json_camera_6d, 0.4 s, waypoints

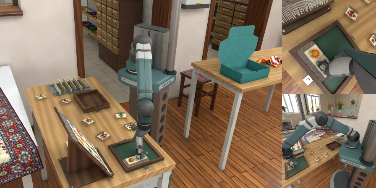R 16 285 1274, 33 94 -5, -52 23 82, 0, tips 51 49 116, 20 43 117, 5 41 112. Base. Camera 864, 5 -89 -46
{"arm": {"position": [0.016, 0.285, 1.274], "rotation": [-0.789, 0.246, -0.563, -0.518, 0.227, 0.825], "gripper": 0.000, "thumb": [0.051, 0.049, 0.116], "index": [0.020, 0.043, 0.117], "middle": [0.005, 0.041, 0.112]}, "base": [0.000, 0.000, 0.000]}

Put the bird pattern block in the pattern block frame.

{"arm": {"position": [0.010, 0.262, 1.272], "rotation": [-0.778, 0.253, -0.575, -0.529, 0.230, 0.817], "gripper": 0.000, "thumb": [0.051, 0.049, 0.116], "index": [0.020, 0.043, 0.118], "middle": [0.005, 0.041, 0.112]}, "base": [0.000, 0.000, -0.001]}
